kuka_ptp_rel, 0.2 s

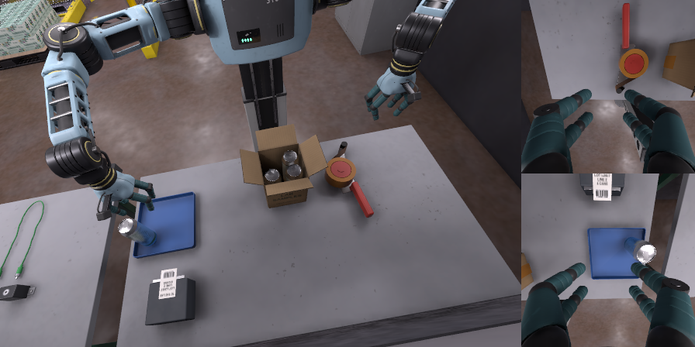R joints 108 63 -119 79 -80 79 -77, 513 -435 266, 0 -2 -100, 0 -100 2, 60, tips 19 -38 131, 19 38 131, -19 39 131, -19 -38 131. L joints 113 81 -114 127 -88 87 -45, 374 307 291, 0 0 -100, 0 -100 0, 43, tips 19 29 131, 19 -30 131, -19 -30 131, -19 30 131. Torso joints 872. Base. Camera 839 -77 817, -53 -1 -85, 16 98 -11

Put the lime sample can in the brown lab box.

R: PTP_REL {A1 -2.76, A2 -1.75, A3 0.54, A4 -11.58, A5 2.64, A6 0.07, A7 -10.00}
R: GRIP(59.9)
L: PTP_REL {A1 -0.06, A2 -0.02, A3 -0.05, A4 -0.01, A5 -0.07, A6 -0.09, A7 0.01}
L: GRIP(43.1)
